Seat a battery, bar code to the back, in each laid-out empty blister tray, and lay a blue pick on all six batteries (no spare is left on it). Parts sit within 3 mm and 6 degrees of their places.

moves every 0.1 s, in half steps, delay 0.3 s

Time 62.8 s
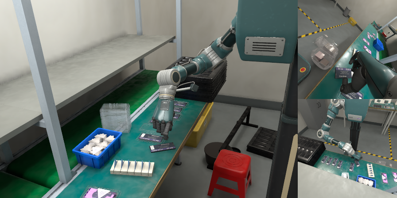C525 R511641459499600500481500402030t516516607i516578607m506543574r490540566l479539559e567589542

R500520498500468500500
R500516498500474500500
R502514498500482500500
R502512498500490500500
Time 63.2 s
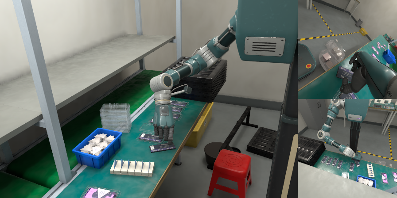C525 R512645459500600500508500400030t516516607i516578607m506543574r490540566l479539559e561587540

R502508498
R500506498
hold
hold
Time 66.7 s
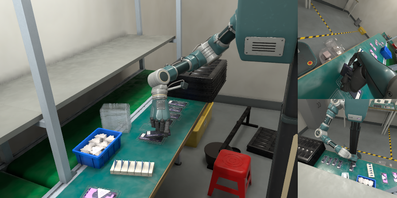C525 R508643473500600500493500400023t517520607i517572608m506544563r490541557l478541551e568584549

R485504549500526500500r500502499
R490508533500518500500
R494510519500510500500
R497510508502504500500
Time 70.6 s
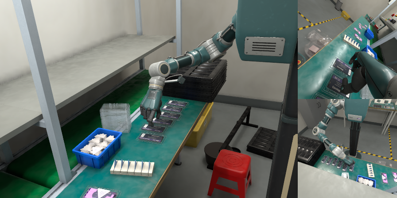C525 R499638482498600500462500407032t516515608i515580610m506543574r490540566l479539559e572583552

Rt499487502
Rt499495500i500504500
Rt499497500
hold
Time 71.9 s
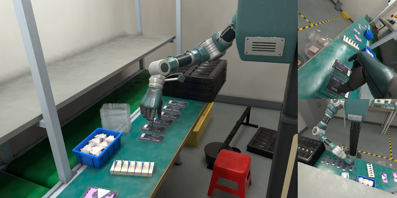C525 R499634481498600500462499407053t515500625i515592626m506543574r490540566l479539559e570582552

R498498443500534500500t500512500i500489500
R495498449500538500500t500510500i500488500
R495498451500540500500t500509500i500487500
R495500453500540500500t500509500i500493500
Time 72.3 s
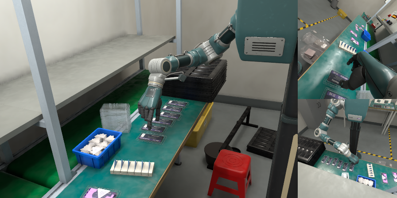C525 R498631468498600500452499412030t515515625i515578626m506543574r490540566l479539559e566587545

R497500451500540500500t500500499i500497499
R497500451500540500500t501505499i501492498r500500499
R497500451500540500500t500502500i500497500r500500501
R497500453500540500500t500503500r500500501
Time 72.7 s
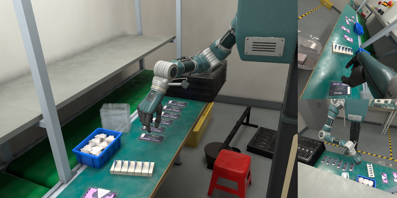C525 R497630458499600501430500429013t515527625i515566626m506543574r490540566l479539559e567594535

R497500453500540500500i499500500r500500501
R495500453500540500500t500508498i501492498m500500499r500500498l500500499
R495500451500540500500t500501500i500499500m500500501r500500499l500500501
R497500451500540500500t500504499i500496499m500500499r500500499l500500499
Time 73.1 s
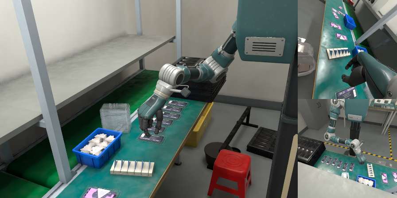C525 R496630449499600501413500452009t515529624i515563625m506543574r490540566l479539559e568600521

R497500451500540500500t500498501i499505501m500500501r500500501l500500501e489508434
R497500451500540500500t500498501e471494449
R497502453500538500500e458484457
R497504455500538500500e456480459
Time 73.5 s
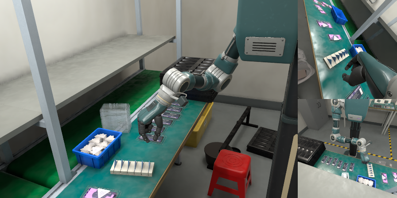C525 R495630439500600500402500478003t515533623i516558624m506543573r490540565l479539559e567604507

R496506461500534500500e460480464
R497506468500526500500e465482468
R501508476500516500500e474486479
R500510482500508500500e481488488
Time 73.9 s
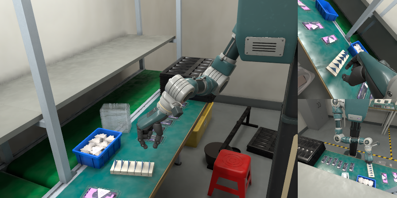C525 R494631430500600500400500505007t515530624i515562625m506543574r490540566l479539560e559600498

R501510490e484490498
R501506494e487490505
R502502498e491494505
hold
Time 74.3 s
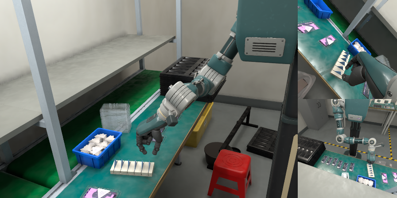C525 R493633426500600500401500516007t515530624i515562625m506543574r490540566l479539560e555597495

hold
R502500500
hold
hold
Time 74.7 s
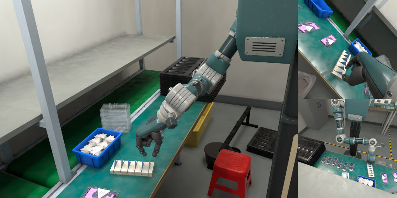C525 R493634425500600500401500516007t515530624i515562625m506543574r490540566l479539560e554597496

hold
R502502500
hold
R502500500
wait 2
R502514496t500503500i500498500e492494503
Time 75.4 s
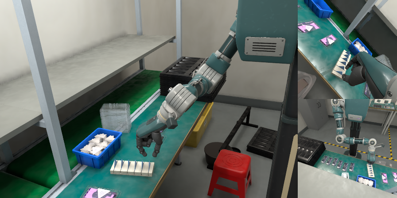C525 R493634425500600500401500516007t515530624i515562625m506543574r490540566l479539560e554597496

R503526494t501508498i501493498m500500498r500500498l500500499e485490506
R502530496t500503499i500498499m500501500r500500499e487492505
R502524500t500507498i501494498m500500499r500500499l500500499
R502520500t500499500i500501500m500500501r500500501l501500500
R502516500t501505499i501495499m500500498r500500499l501500499
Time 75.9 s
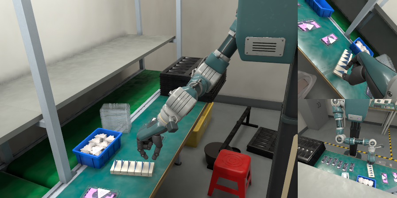C525 R494638425500600500401500516000t516536623i516558624m507543573r490540565l478539559e552596497

Rt501509497i501491497m500500497r500500497l500500497
Rt501510497i502490497l500500497
R502500498t499492502i499507502m500500502r500500502l500500502
Rt498490503i498509503m500500502r500500502l500499502
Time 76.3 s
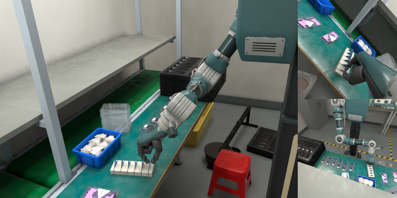C525 R494641425500600500401500516000t516541622i517554623m507544572r490540564l479539558e553596497

Rt499489503i498510503m500500502r500500502l500500502
Rt500497501i500503501m500500501r500500501l500500501
Rt500506500i501494500
Ri501492499
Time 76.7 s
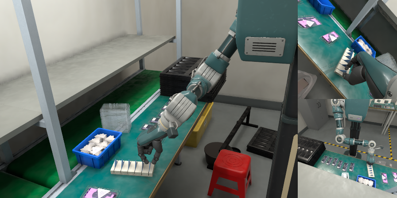C525 R494641425500600500401500516006t515532625i515562626m507544573r490540565l479539559e553596497

R500498500t500507500i501492500
Rt500505500i500494500
Rt500505500i500495499
Rt501504498i501494498
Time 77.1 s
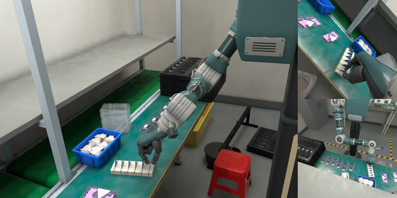C525 R494641425500600500401500516000t515538625i516556626m507544574r490540566l479539559e553596497

Rt501508497i502490497m500500497r500500498l500501498
Rr500500497l501500497
Rm500500497l501501497
Ri501492497m500500497r500500497l501501498
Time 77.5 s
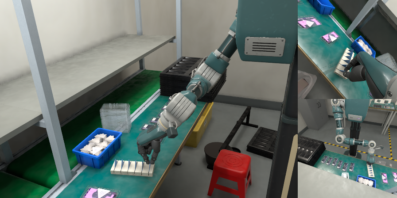C525 R493641425500600500401500516000t515540624i517553626m507544573r490540565l478539559e553596497

R502500498502500500500m500500497r500500497l500500498
Rm500500497r500500497l500500498
hold
Ri501495498m500500497r500501498l500501498
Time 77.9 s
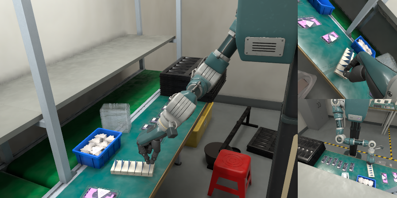C525 R493641425500600500401500516000t515539625i517551625m507544569r490540561l479540555e553596497

hold
R500498500
R500490500m500501499r499501499
R502480500
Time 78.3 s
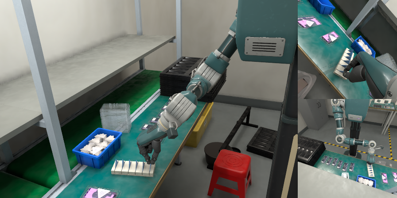C525 R493641425500600501401500516000t515539625i517550625m507544565r491541559l479541553e553596497

R503470510
R501466528
R498472556498502496500e495492550
R496482580496508485500e480478574
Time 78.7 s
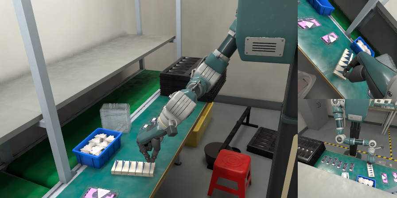C525 R494638425500600501401500516000t515539625i517550625m507545564r490541558l478541553e552596497

R496492594495512475500e469462587
R494498596493516469500e478464578
R494500594493516467500e497478564
R494500592492516465500e506488553
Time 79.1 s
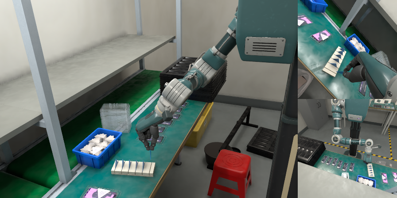C525 R493634440509600498402509520000t515539625i517550625m507545564r490541558l478541553e549592511

R494500592492518465500e509490547
R494502594492518465500e507488543
R495504586493516469500
R497508570495512473500t502509497i500496499r500501499l500500499
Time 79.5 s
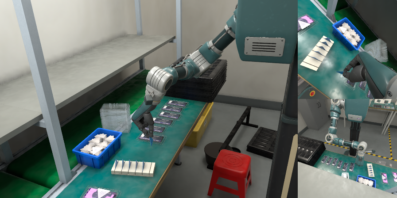C525 R492634459532594490411533530000t515539625i517550625m507545564r490541558l478541553e549588523

R497510550496510479500
R499514532499506488500
R500512516501502494500
R502510504
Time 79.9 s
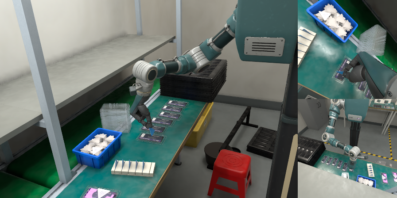C525 R492635474548586482422551536000t515540624i517551626m507545564r490542557l478541552e550586528

hold
R500502498
hold
hold
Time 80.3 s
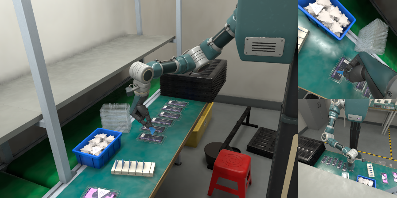C525 R492637476550585482424553537000t515540624i517552626m507545564r490542557l478541552e551586529

hold
hold
R500498496
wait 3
R500512496502504502500
R501522494504508504500
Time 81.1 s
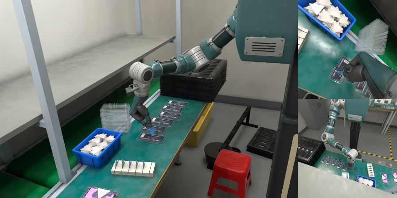C525 R492637476550585482424553537000t515540624i517552626m507545564r490542557l478541552e551586529

R503524494504508504500
R500518496
R500516498
R500514498
hold
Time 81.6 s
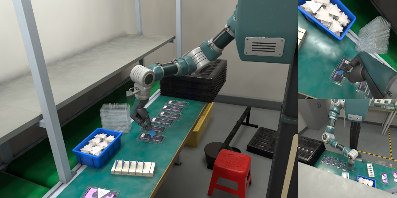C525 R492641475547586481424551541000t515540624i517552626m507545564r490542557l478541552e552588528

hold
hold
R502500500
R502502502500498500500
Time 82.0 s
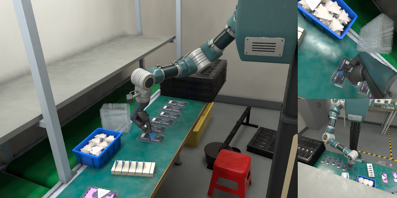C525 R491643475547586481424551541000t515540624i517552626m507545564r490542557l478541552e552588527

hold
hold
R500500498
hold
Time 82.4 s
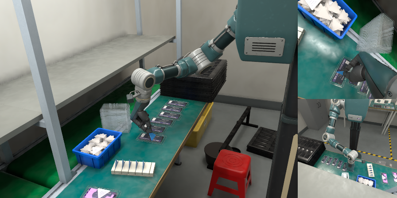C525 R492643476547586481424551541000t515540624i517552626m507545564r490542557l478541552e552588527

Rt501506498i501495498
Rt500502500i500498500
Rt500499500i500501500
R500500498502498500500i499502501
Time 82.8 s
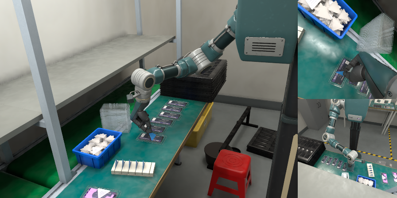C525 R492643476547586481424551540000t515540624i517552626m507545564r490542557l478541552e552588527

Rt501498499i500502500
Rt501497500i500502500
Rt500494500i499510501m500500502r500499501l500500501
R500500498500498500500t500490500i498518500m500499505r500500502
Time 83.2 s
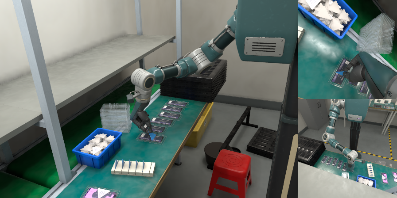C525 R491643476547586482424550540000t515539624i516554626m507545564r490542557l478541552e552588527

R498498498t500493500i498515501m500500506r500499506l501498505
R492494501t500498500i500505498m500500503
R483484504i500498499m500500502r500500504l500500503
R485458504m499500502r500500502l500500503
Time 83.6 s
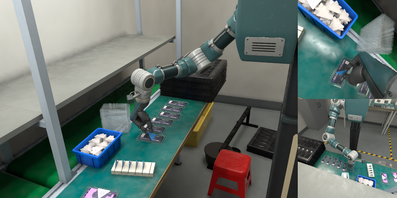C525 R491643476548586483423550539008t515530624i515563627m507544568r490542559l478541553e552588527

R490436495500498502500r500500502l500500502
R498442460503492512500m500500502e482486496
R501466418505488525500m500500502r500499501l501500501e483496474
R503486392507484531500r500499501
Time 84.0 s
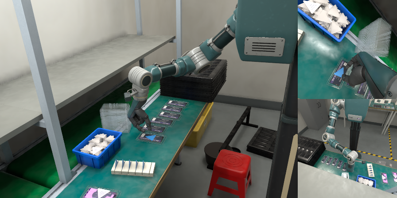C525 R489638477548586483423550539009t515530624i515564626m506544571r490541564l478539558e549586528

R504496386507482531500m500500501
R504498388507482531500e482506444
R504498388507484533500e469490448
R504500390507484533500e468486446
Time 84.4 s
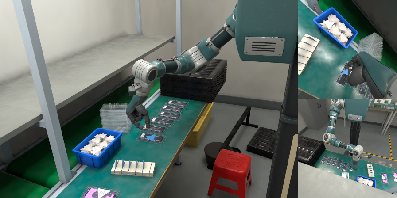C525 R488631461534593489413535533009t515530624i515563626m506544573r490540566l479539559e546586520

R503502394507482531500m500500501e479496437
R504508408505484527500e499510436
R506512428504488521500
R505516454503494512500
